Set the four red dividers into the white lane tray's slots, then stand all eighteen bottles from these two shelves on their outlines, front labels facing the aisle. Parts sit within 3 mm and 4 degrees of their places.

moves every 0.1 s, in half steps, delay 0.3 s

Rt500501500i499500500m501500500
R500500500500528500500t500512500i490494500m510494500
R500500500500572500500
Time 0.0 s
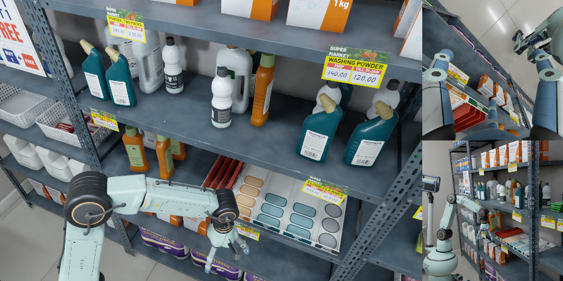C543 R505737374500600499400500508142t500418647i571541647m429541647e425644358

R500500500500598500500t500511499i491495499m509495499
R500500500500606500500t500507499i491495499m509495499
R500500500500608500500t500506500i490495500m510495500
R500500500500606500500t500505500i490494500m510494500
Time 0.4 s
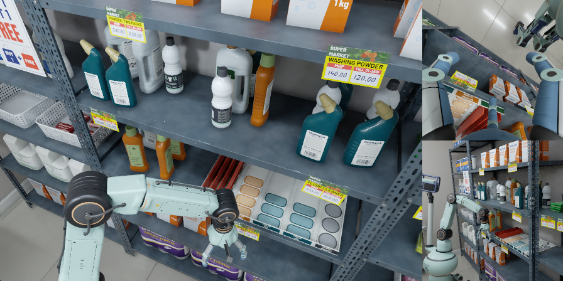C543 R505737374500600499409501542126t500429647i561535647m439535647e425644358

R500500500500606500500t500506500i489494500m511494500
R500500500500606500500t500507500i490494500m510494500
R500500500500606500500t500508500i490494500m510494500
R500500500500608500500t500508500i490494500m510494500
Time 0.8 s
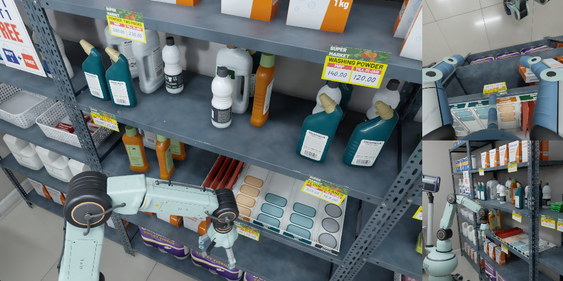C543 R505737374501600499469501595104t500437647i551529647m449529647e425644358

R500500500500606500500t500508500i490494500m510494500
R500500500502606500500t500509500i490494500m510494500
R500500500502606500500t500510500i490494500m510494500
R500500500500606500500t500512500i490494500m511494500
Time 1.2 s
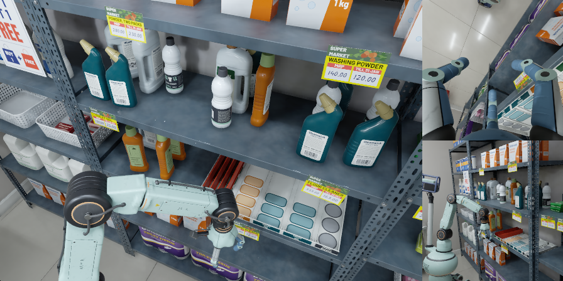C543 R505737374501600499548501588080t500446646i539522647m461522647e425644358

R500500500500608500500t500512500i489494500m511494500
R500500500500608500500t500512500i489494500m511494500
R500500500500608500500t500512500i495497500m505497500
R500500500500606500500t500512500i495497500m505497500
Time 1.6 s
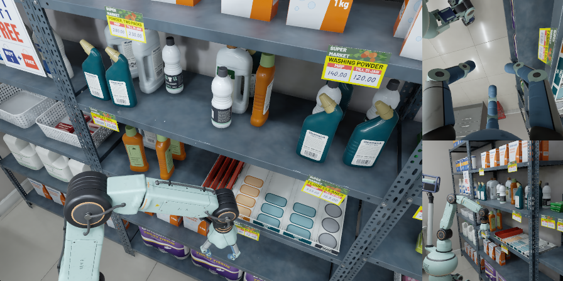C543 R505737374501600499597500526053t500459647i527516647m473516647e425644358

R500500500500606500500t500512500
R500500500500606500500t500504498i492495497m508495497
R500500500500580500500t500512494i480489489m519489489
R500500500500534500500t500504499i495497498m505497498
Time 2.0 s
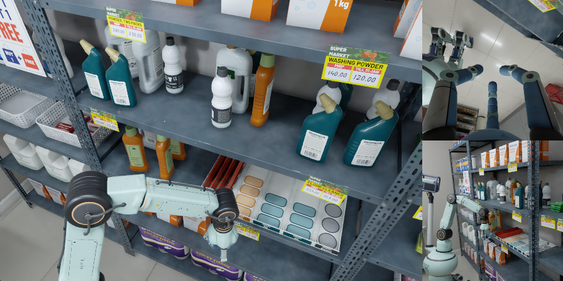C543 R505737374500600499585499447031t500474647i519511647m481511647e425644358

R500500500500508500500t500510497i491495495m509495495
Rt500497504i510506506m490506506
hold
B500499500
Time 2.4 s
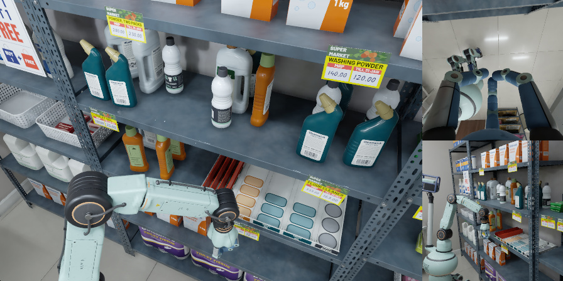C543 R505737374500600499553499415007t500483644i508504642m492504642e425644358

B499497498
Rt500499500i502501500m498501500 B497493497
B495490495
B494487493
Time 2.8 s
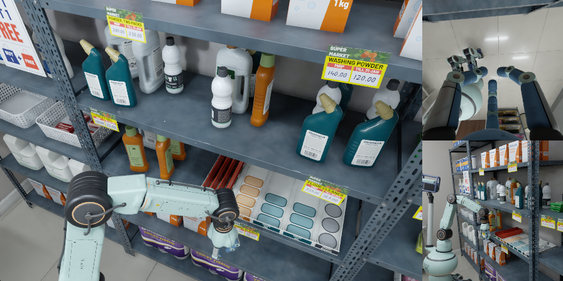C543 R505737374500600499553499415020t500481647i515509647m485509646e426644358

B493484492
B492481491
B491478489
B490475487
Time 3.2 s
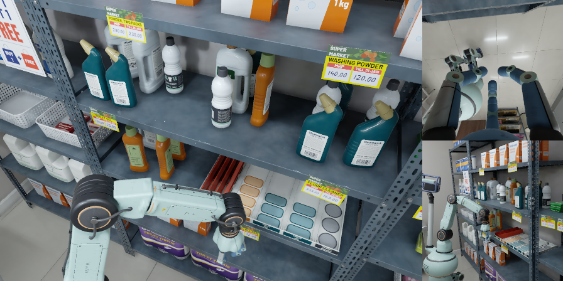C543 R509737370500600499551499414023t500480647i517510647m483510646e430644356

B489473487
B487470486
B486469485
B485467483
